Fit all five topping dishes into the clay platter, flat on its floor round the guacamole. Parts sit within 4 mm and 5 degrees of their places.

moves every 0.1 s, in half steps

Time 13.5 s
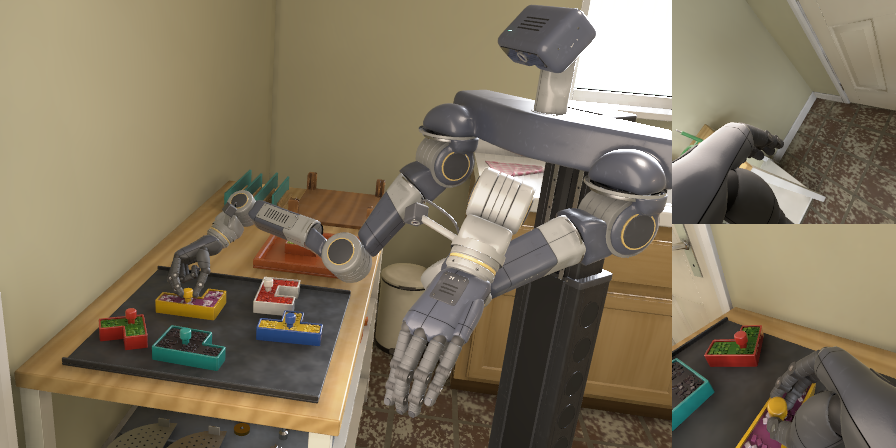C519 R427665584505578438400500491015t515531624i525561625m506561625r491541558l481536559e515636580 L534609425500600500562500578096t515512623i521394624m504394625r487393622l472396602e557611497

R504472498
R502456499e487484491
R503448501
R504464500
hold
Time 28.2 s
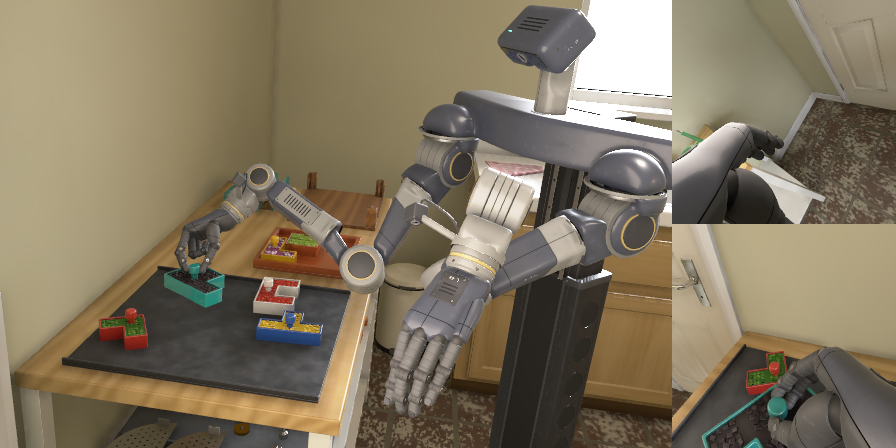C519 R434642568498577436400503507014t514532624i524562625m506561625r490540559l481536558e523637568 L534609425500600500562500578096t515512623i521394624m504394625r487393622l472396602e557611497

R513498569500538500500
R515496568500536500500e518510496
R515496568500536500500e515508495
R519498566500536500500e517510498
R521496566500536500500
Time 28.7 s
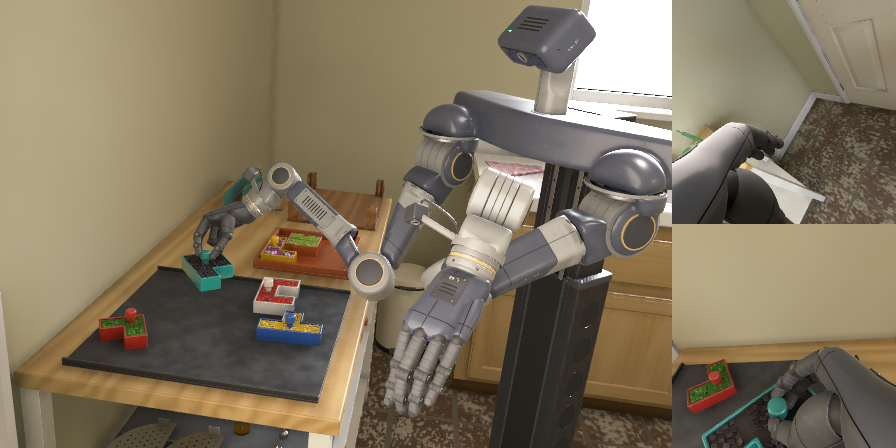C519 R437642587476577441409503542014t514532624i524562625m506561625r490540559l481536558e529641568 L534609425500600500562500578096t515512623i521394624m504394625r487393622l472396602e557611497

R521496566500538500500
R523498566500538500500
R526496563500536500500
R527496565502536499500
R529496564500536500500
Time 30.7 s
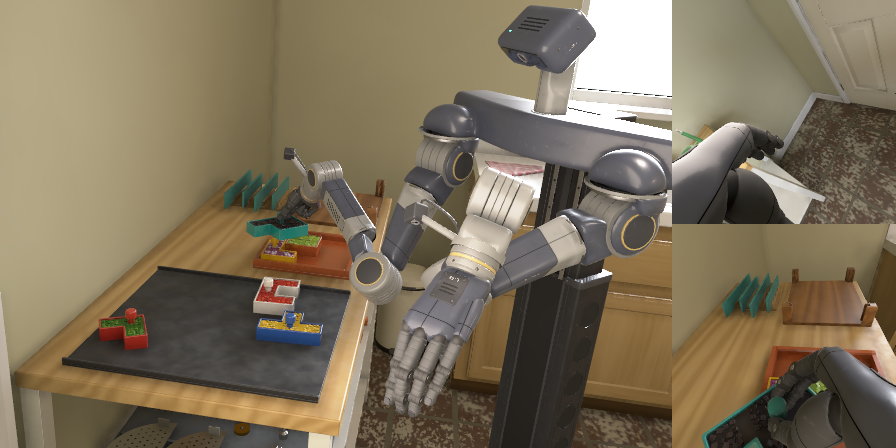C519 R472642659439577516529503596014t514532624i524562625m506561625r490540559l481536558e529640566 L534609425500600500562500578096t515512623i521394624m504394625r487393622l472396602e557611497

R554498556501538502500
R557498557500538500500
R558496556500536500500
R560496555500536500500
R560498555500538500500e464484522
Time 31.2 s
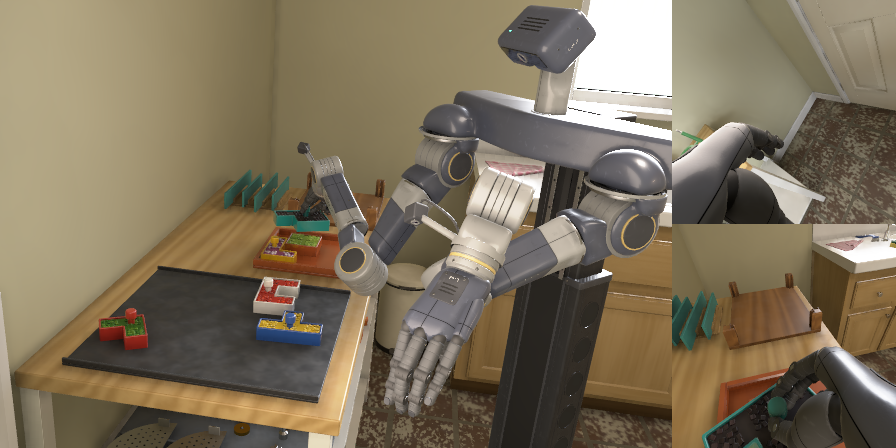C519 R488642676448577537561504579014t514532624i524562625m506561625r490540559l481536558e521637571 L534609425500600500562500578096t515512623i521394624m504394625r487393622l472396602e557611497

R562502554500538500500e466486526
R565510555502536499500e473492531
R564518554502536499500
R554530543500530500500
R542538531500522500500
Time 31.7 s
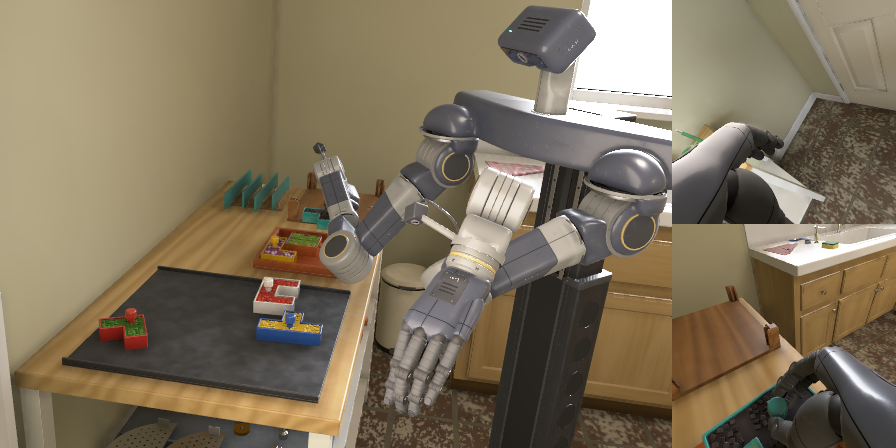C519 R505646692464577552585503553014t514532624i524562625m506561625r490540559l481536558e514635580 L534608425500600500562500578096t515512623i521394624m504394625r487393622l472396602e557611497

R526536516500512500500
R512528506501504502500
R504514500
R504502498
hold
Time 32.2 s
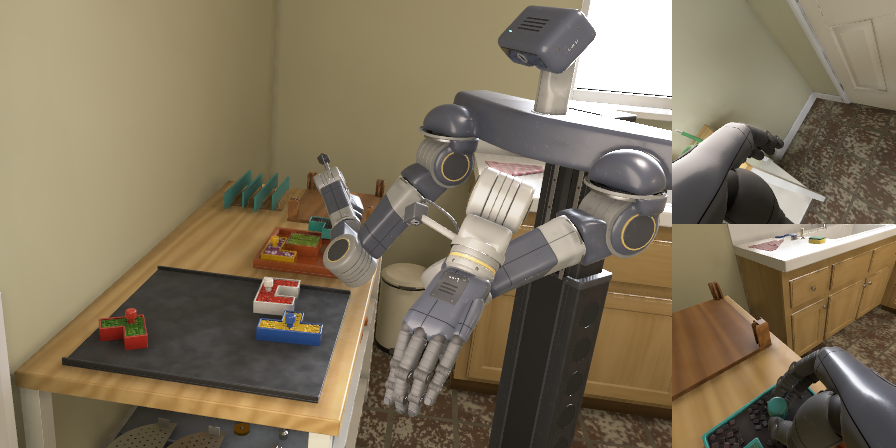C519 R509654696468577555588503547014t514532624i524562625m506561625r490540559l481536558e516638581 L534608425500600500562500578096t515512623i521394624m504394625r487393622l472396602e557611497

hold
R501500497500502500500
R501506497
R501510497502502499500
R504512498
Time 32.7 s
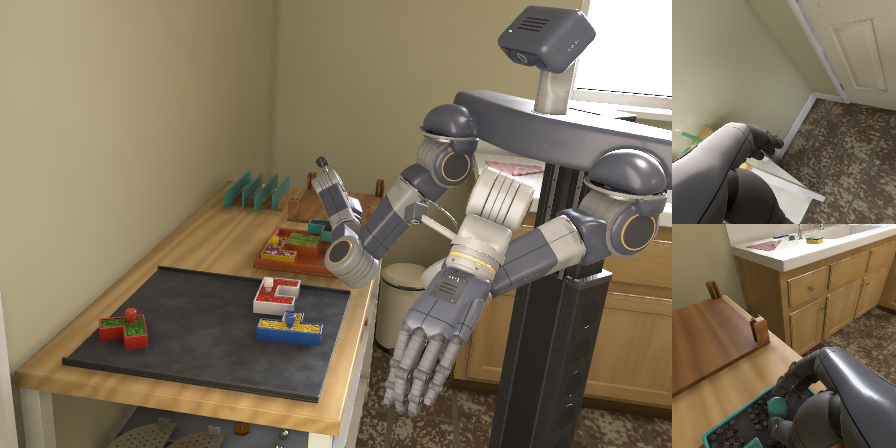C519 R509656695470577556589502545014t514532624i524562625m506561625r490540559l481536558e517639581 L534608425500600500562500578096t515512623i521394624m504394625r487393622l472396602e557611497

R504512498500500500500
R504512498
R502514499
R502518499
R504518498
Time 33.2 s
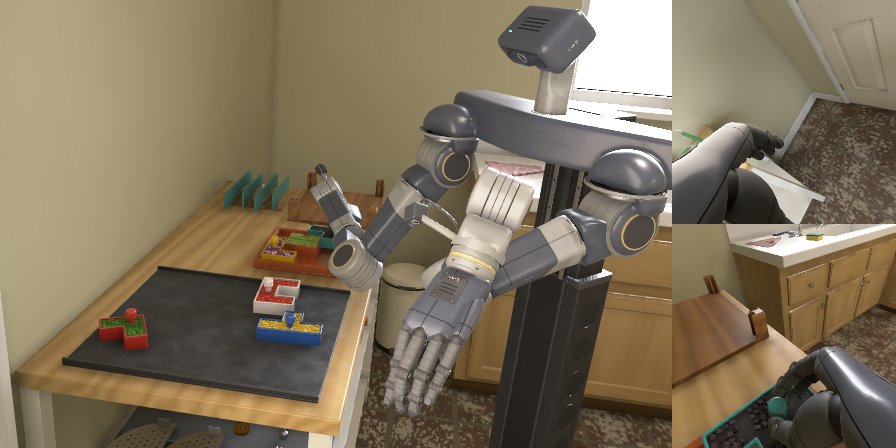C519 R509662695470577556589502545014t514532624i524562625m506561625r490540559l481536558e520640580 L534608425500600500562500578096t515512623i521394624m504394625r487393622l472396602e557611497

R504516498
R502510499
R504504498
R504500498
hold
hold
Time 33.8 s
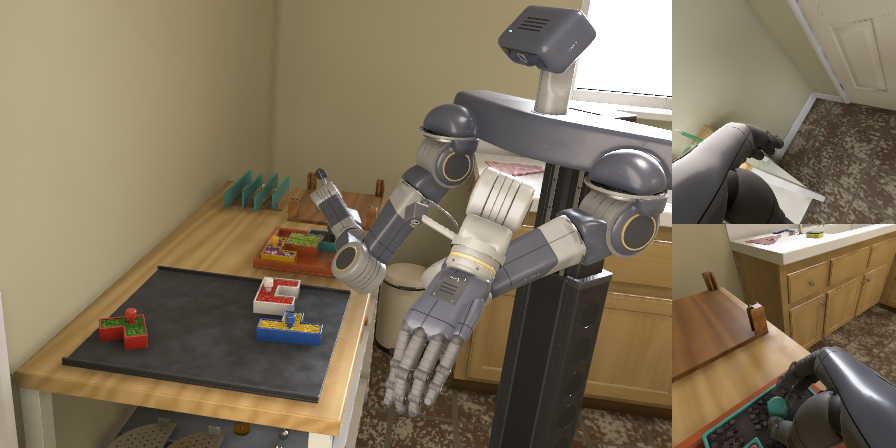C519 R509664695469577556589502545015t514532624i524562625m506561625r490540559l481536558e521641580 L534608425500600500562500578096t515512623i521394624m504394625r487393622l472396602e557611497

Rt501510497i499495498m500496498l500499501
Rt499500500i500499500m500499500l500501500
R503496501t500498500i500501500m500501500l500501500
R502492499t500498500i500503500m500503500l501500500
R500478496t500497500i500504500m500504500
R494462492500498500500t501493500i500508500m500508500r500500502l500501500e483484493
R476448474500492500500t501491500i500508500m500509500r500500503e483480479
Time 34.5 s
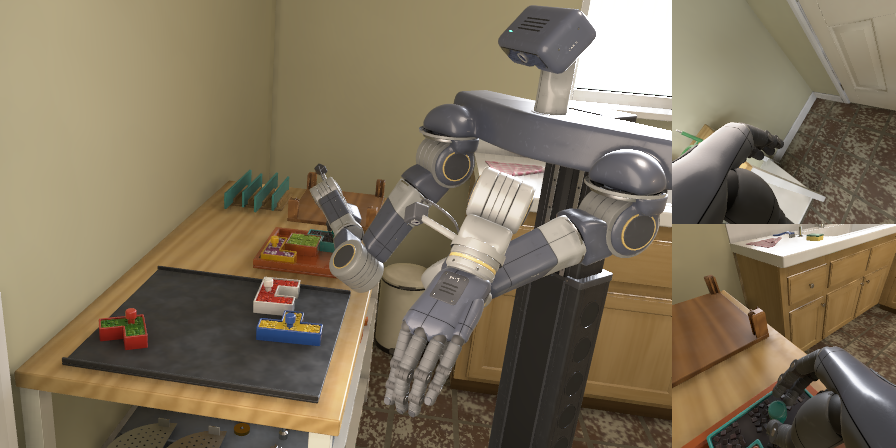C519 R508660694469577556589502546025t514527624i524567625m506566625r490540559l480536558e519640580 L534608425500600500562500578096t515512623i521394624m504394625r487393622l472396602e557611497

R458442454500488500500i500506500r500500504l499502501e493480468
R443454438500484500500i500503500m501504500r500500504l500501500e509486458
R435470429500482500500r500501503l500501500e519492453
R432484424500480500500r500500502l500501501e526496454
R431492422500480500500r500500502l500501501e530498457
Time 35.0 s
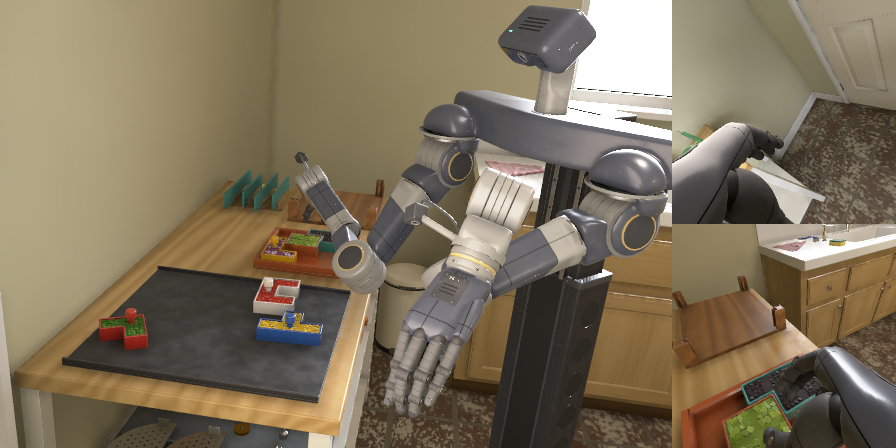C519 R491649677461577550581502559038t515520624i524573625m507574625r490541564l479538559e522636568 L534609425500600500562500578096t515512623i521394624m504394625r487393622l472396602e557611497

R430496420500480500500e530498461
R430498420500480500500e528498466
R432500420500480500500e525496470
R432500420500480500500e523494473
R434498419500478500500e520494477
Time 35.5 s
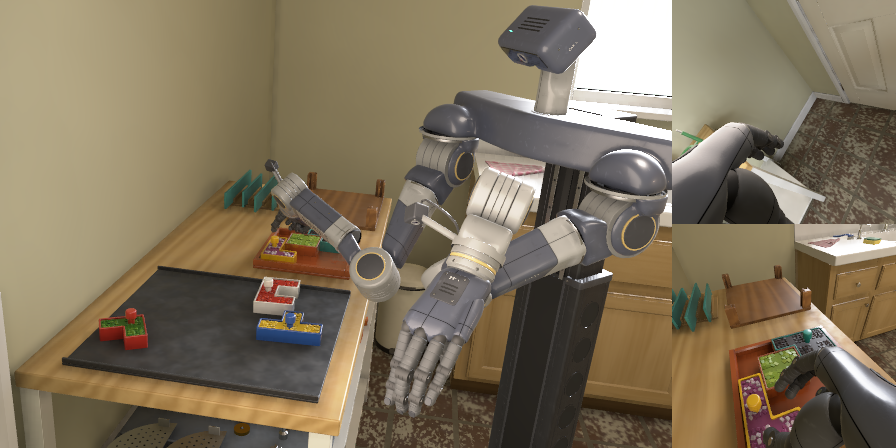C519 R471649654453577543568501573039t515520624i524573625m507574625r490540566l479539560e529635559 L534608425500600500562500578096t515512623i521394624m504394625r487393622l472396602e557611497

R437498420500478500500e516494479
R436500418498478501500e511492481
R436500418498478501500e507490483
R437498417501480502500e506488484
R439498416501480502500e502488486
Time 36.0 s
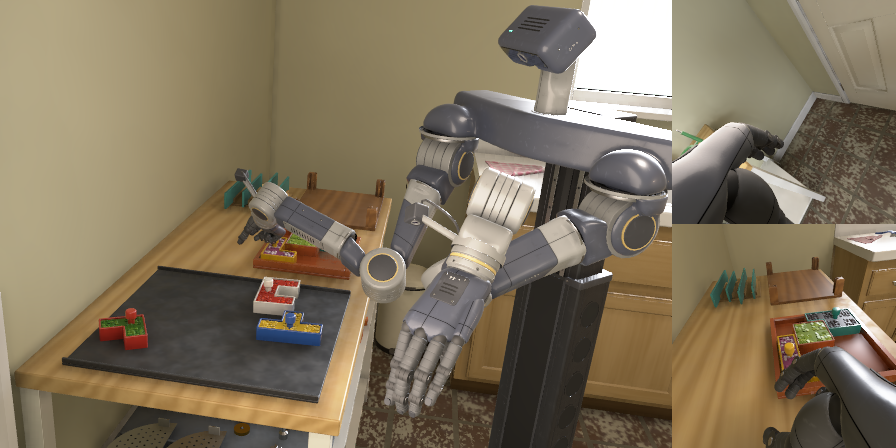C519 R452649630445577532551501586039t515520624i524573625m507574625r490540566l479539560e533633554 L534609425500600500562500578096t515512623i521394624m504394625r487393622l472396602e557611497

R438498414500478500500e497486486
R438500414500478500500e494484487
R441498415500478500500e492484488
R443498414500478500500e491482491
R444498412500478500500e488480493
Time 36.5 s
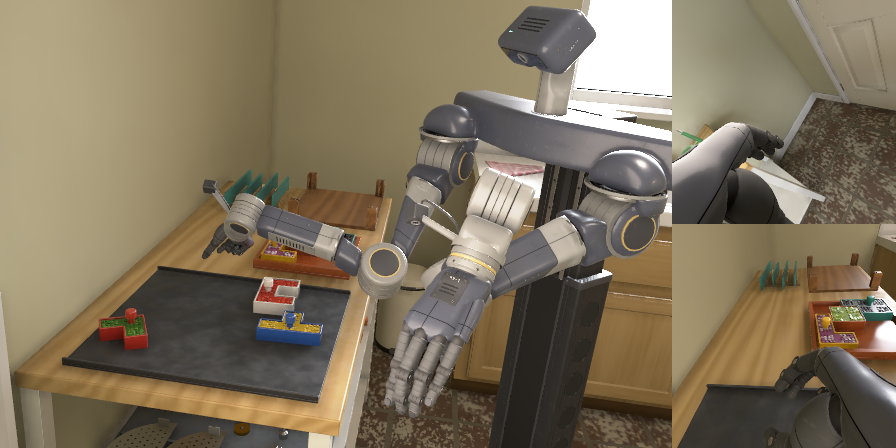C519 R434649605439577521533500595039t515520624i524573625m507574625r490540566l479539560e531629551 L534609425500600500562500578096t515512623i521394624m504394625r487393622l472396602e557611497

R444498412500478500500e485478492
R446498413499478503500e481480494
R446500413499476503500e479478494
R447500410500476500500
R449500409500478500500
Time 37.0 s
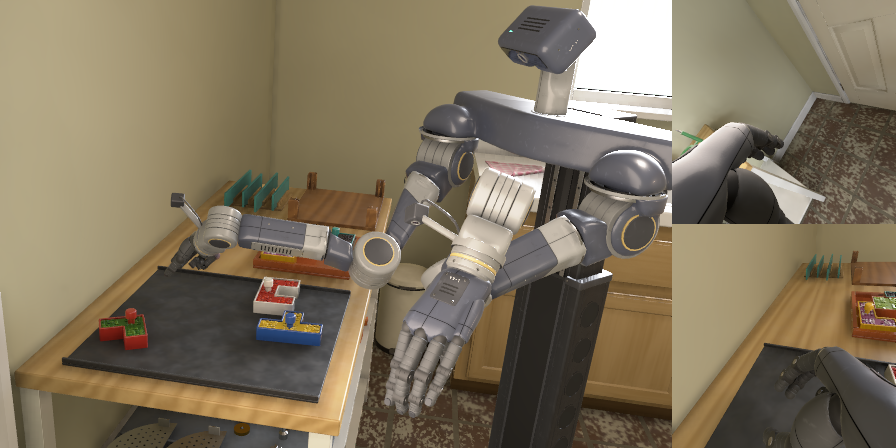C519 R418649579436577507511500599039t515520624i524573625m507574625r490540566l479539560e526623549 L534609425500600500562500578096t515512623i521394624m504394625r487393622l472396602e557611497

R449506409500478500500
R453512412498478501500
R462520427498480501500
R473528444500484500500
R486530467
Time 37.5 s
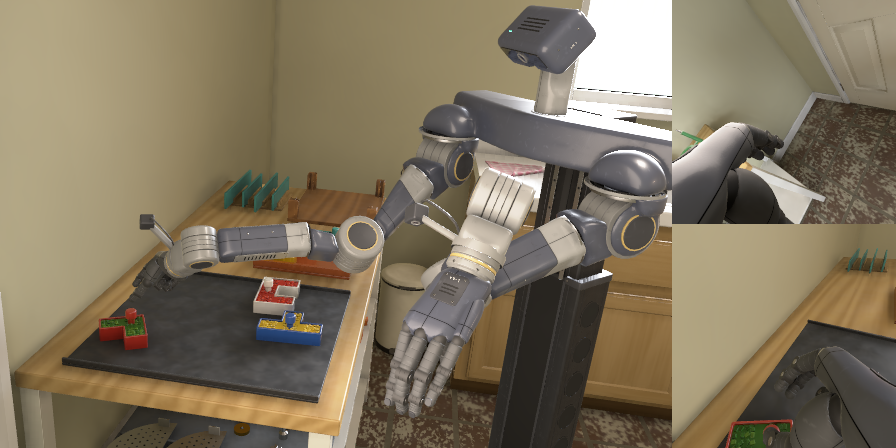C519 R407653558436577497494500600039t515520624i524573625m507574625r490540566l479539560e517616552 L534609425500600500562500578096t515512623i521394624m504394625r487393622l472396602e557611497

R495526485498496501500
R500516496
hold
hold
hold
